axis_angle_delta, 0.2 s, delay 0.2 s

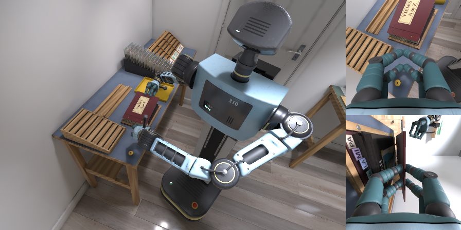R 42 -499 892, 92 39 -4, 4 2 100, 0, tips 19 -6 129, 19 7 131, -19 7 131, -19 -5 130. L 292 -294 939, -36 -66 -66, -75 63 -23, 0, tips 19 6 130, 19 -7 130, -19 -6 130, -19 7 131. Base. Camera 638 140 1667, -56 -39 -73, -66 74 11

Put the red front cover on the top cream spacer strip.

right position: 0.0 0.0 -0.4; gripper: 0.0; thumb: 0.0 2.2 -1.2; index: 0.0 -4.1 -3.9; middle: 0.0 -4.1 -3.8; ring: 0.0 3.7 -3.2
left position: 0.0 0.0 0.0; thumb: 0.0 -0.1 0.0; index: 0.0 0.4 -0.2; middle: 0.0 0.4 -0.1; ring: 0.0 -0.4 -0.2
base: 0.0 0.0 0.0
